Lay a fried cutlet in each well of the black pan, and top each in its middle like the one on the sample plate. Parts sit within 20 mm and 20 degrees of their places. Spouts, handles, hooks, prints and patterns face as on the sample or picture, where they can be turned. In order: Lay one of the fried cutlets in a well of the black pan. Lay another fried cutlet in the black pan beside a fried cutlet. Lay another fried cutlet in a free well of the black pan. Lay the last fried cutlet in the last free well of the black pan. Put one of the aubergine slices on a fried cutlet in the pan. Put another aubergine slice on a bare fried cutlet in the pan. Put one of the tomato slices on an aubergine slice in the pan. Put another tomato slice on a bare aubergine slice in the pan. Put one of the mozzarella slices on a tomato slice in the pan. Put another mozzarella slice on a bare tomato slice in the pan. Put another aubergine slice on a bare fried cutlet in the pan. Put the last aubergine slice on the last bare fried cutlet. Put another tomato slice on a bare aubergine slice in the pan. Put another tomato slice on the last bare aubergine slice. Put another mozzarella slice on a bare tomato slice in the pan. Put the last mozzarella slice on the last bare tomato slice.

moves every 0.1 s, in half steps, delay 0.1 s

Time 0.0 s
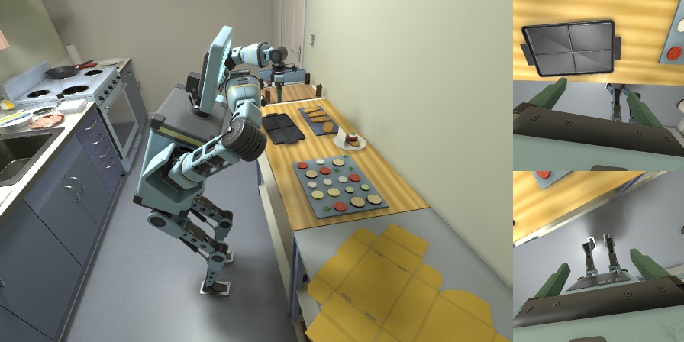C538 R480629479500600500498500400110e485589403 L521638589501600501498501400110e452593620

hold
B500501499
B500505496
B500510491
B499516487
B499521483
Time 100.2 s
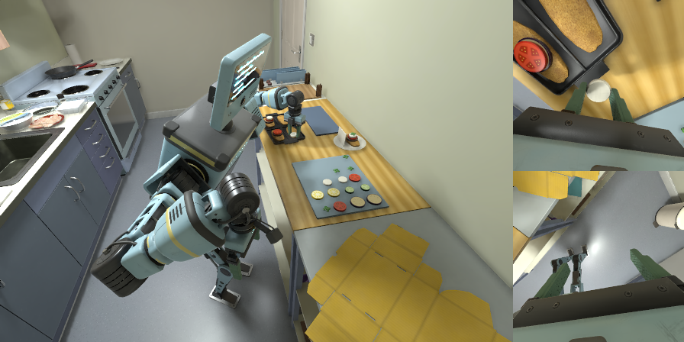C538 R485642347500600500465500406110e418623330 L538688574500600500579500439042e470651612

L429504578e388504488
L434510569e403506482
L444516554
L465522531
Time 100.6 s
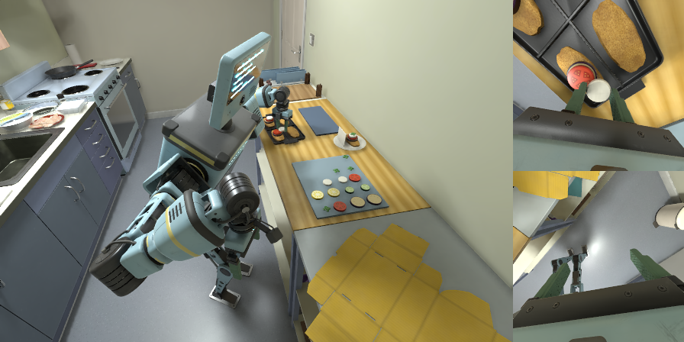C538 R485642347500600500465500406110e418622330 L523689590500600500579500439042e448653608

L487524511
L498516504
hold
hold
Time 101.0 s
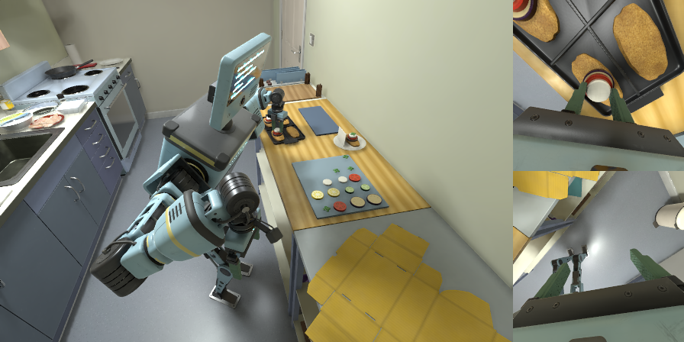C538 R485642347500600500465500406110e418622330 L519693593500600500579500439042e446654607

L500498500501500498509
hold
L501496498500500500500
L501494498
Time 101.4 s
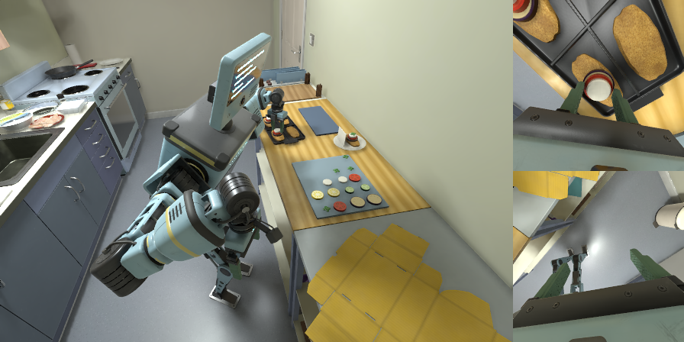C538 R485642347500600500465500406110e418622330 L519693593500600500579500439051e445654607

L504482497
L511470492500504500500
L537470472500510500500
L564478452500516500500
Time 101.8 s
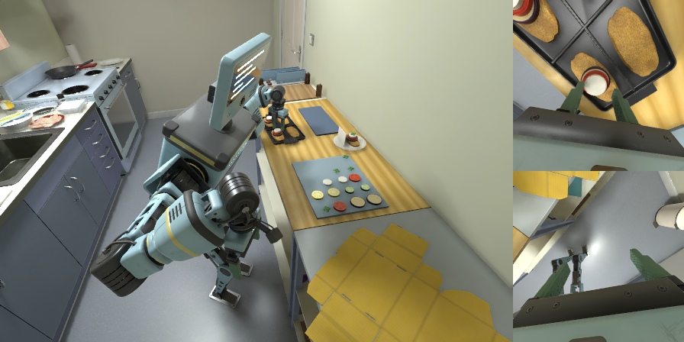C538 R485642347500600500465500406110e418622330 L521688591500600500578500437051e448653608

L578488442499518502500
L582494439499518502500
L583498438500520500500
L583500438501520498500
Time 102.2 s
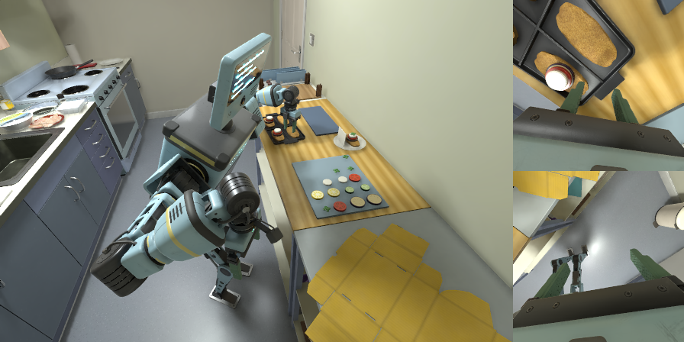C538 R485642347500600500465500406110e418622330 L541686577499600500567501426051e475648612

L583500438500518500500
L583500438498518499500
L583500438498520499500
L583500438499520497500
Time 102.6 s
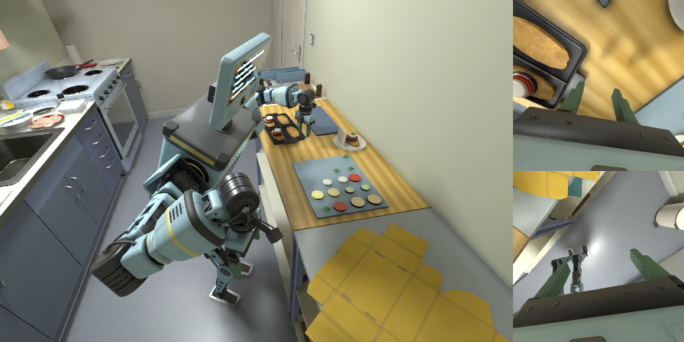C538 R485642347500600500465500406110e418622330 L559686563499600500555501417051e498641608

L581500437501520498500
L580500438500520500500
L583500438498518499500e586478448
L583502438498518499500
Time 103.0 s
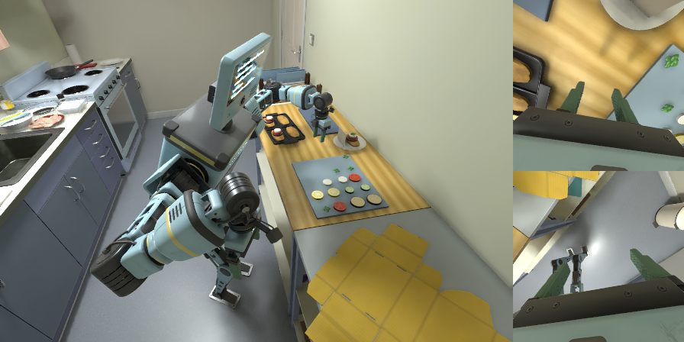C538 R485642347500600500465500406110e418623330 L578686549500600500542501409051e519634598

L583502438498520499500
L583500438499520497500
L579510440501518498500
L577518444500518500500
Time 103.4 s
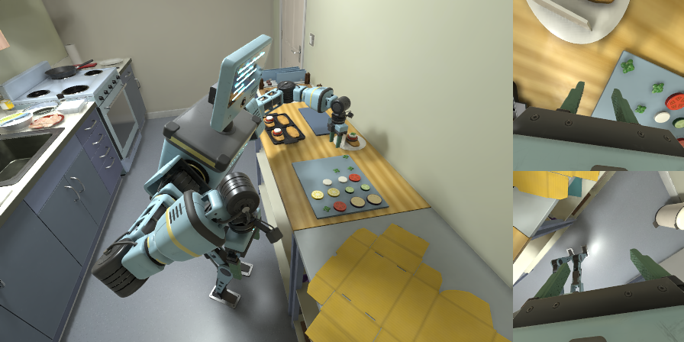C538 R485642347500600500465500406110e419623330 L596687536500600500529500404051e535630583

L563532454500516500500
L544540469501512498500
L522538484499508497500
L507528495498506499500
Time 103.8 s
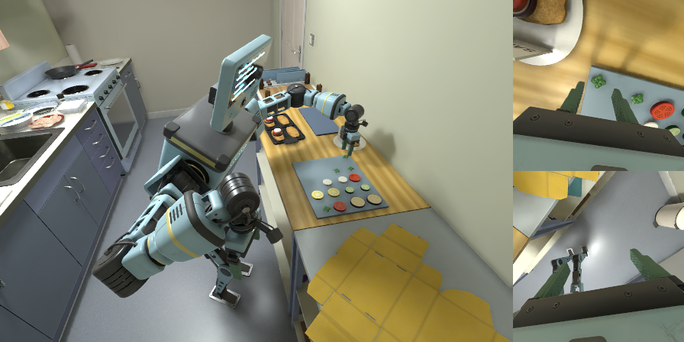C538 R485642347500600500465500406110e419623330 L606694528500600500519500402051e543631572

L502516501
hold
hold
hold
L498504504500500500490
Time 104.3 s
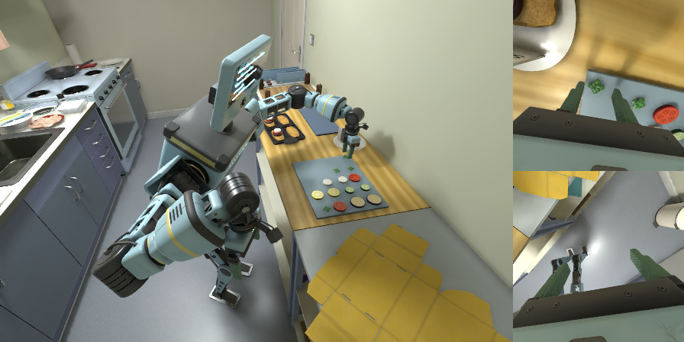C538 R485642347500600500465500406110e419623330 L606696528500600500518500402051e543632571

L497508505
L498516504e501494498
L500520500e499492497
L501516498e503494495
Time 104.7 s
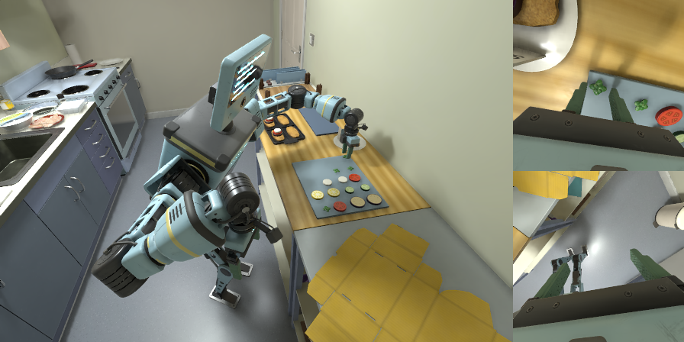C538 R485641347500600500465500406110e418622330 L606698529500600500518500402041e543631571

L499514502e501498498
L502504501
hold
hold
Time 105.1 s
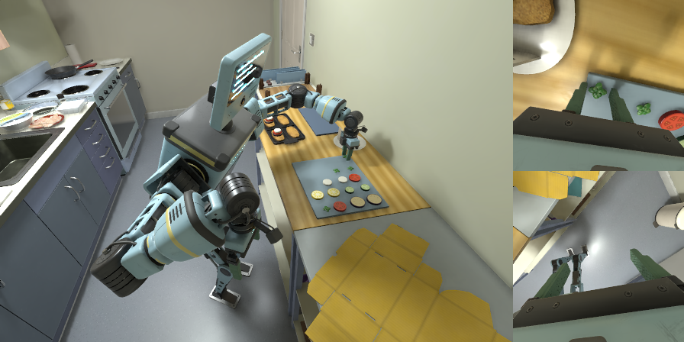C538 R485642347500600500465500406110e418623330 L606700529500600500518500402041e543630571

hold
L500500500500500500473
L500496500
hold
hold
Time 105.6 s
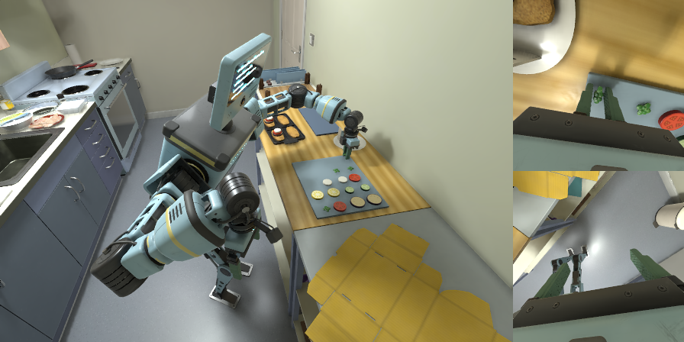C538 R485642347500600500465500406110e418623330 L606700529500600500518500402014e543630571

hold
hold
hold
hold
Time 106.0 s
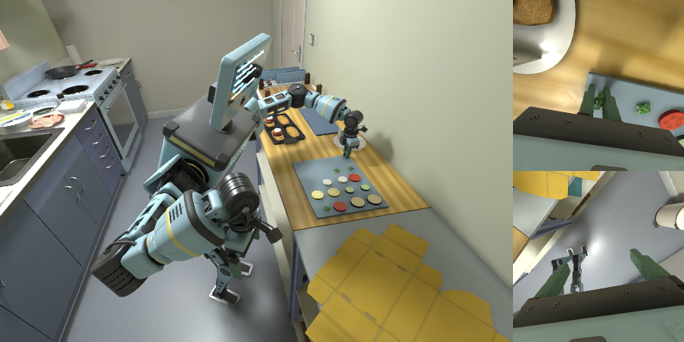C538 R485642347500600500465500406110e418623330 L606700529500600500518500402014e543630571

hold
hold
L499478502
L494456506
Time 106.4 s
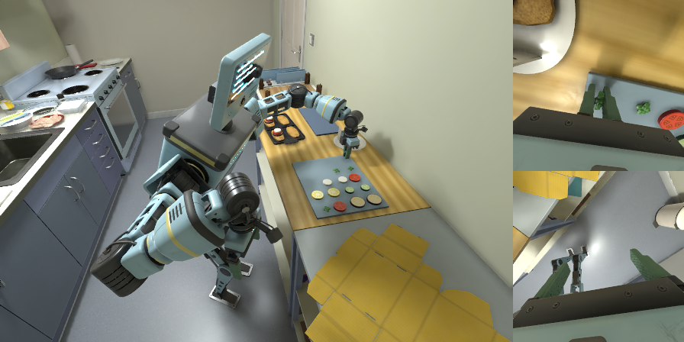C538 R485642347500600500465500406110e418623330 L606698529500600500518500402014e543630571

L478442524
L458442545500498500500
L442456562
L432476573500498500500
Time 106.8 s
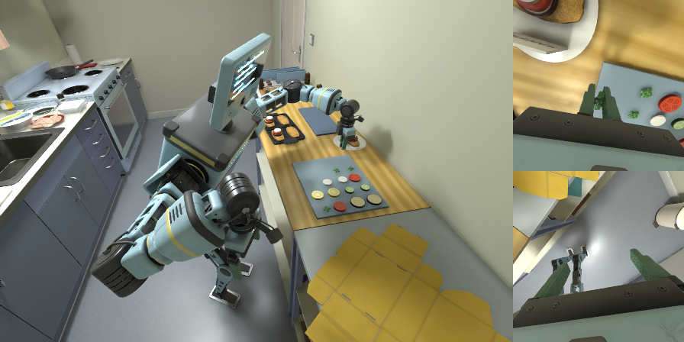C538 R485642347500600500465500406110e418623330 L598686538500600500519500402014e535626582

L429490578
L429498578502498501500
L429500578
L426500579500498500500
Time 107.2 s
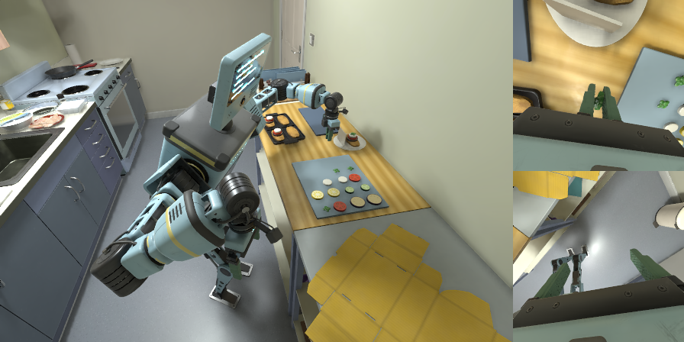C538 R485642347500600500465500406110e418623330 L582685555501600500520500402014e518632598

L427500577
L427500577499498502500
L429500578501498503500e413550535
L429500578502498501500e413544526
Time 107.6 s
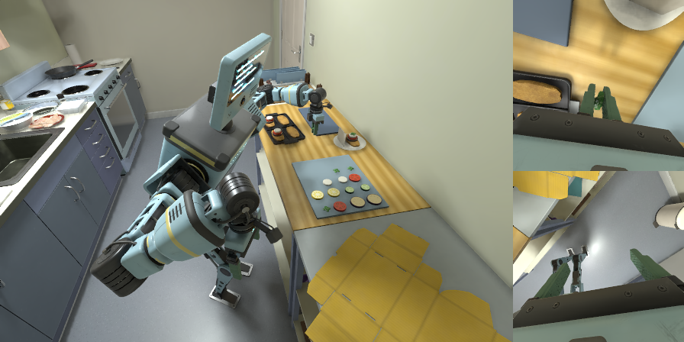C538 R485642347500600500465500406110e418622330 L566685572501600499521499402014e499644608

L428500580502498501500
L427500577
L427500577500498500500e414522509
L430502576e405496508
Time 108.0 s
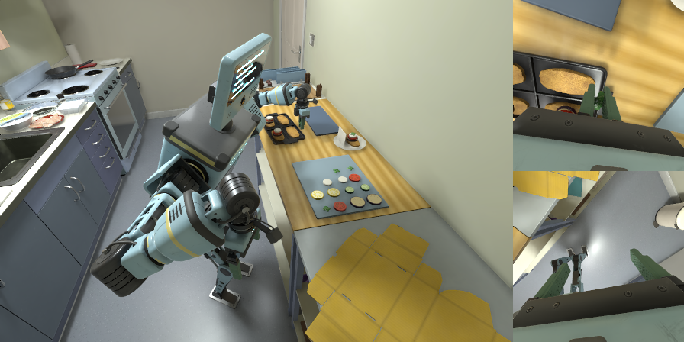C538 R485642347500600500465500406110e418623330 L550685589501600500523499403014e479652611

L429500578502498501500e407482505
L429498578502498501500e415492498
L427498577502498501500e421506492
L430500576500498500500e425512487
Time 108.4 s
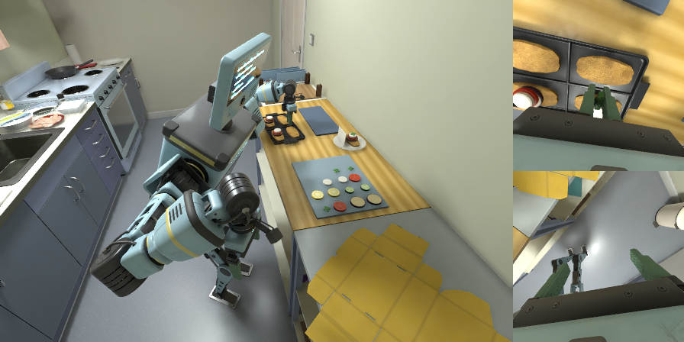C538 R485642347500600500465500406110e418622330 L534685606501600500524500403014e460651611

L429502578e433512485
L429500578500498500500e440504484
L430502576502496501500
L432504573
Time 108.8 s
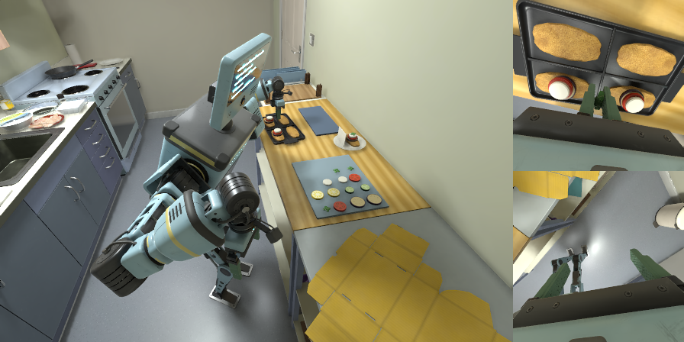C538 R485642347500600500465500406110e418622330 L518685623501600500526500403014e446653607

L439508563
L452514552500498500500
L472520531
L491524513
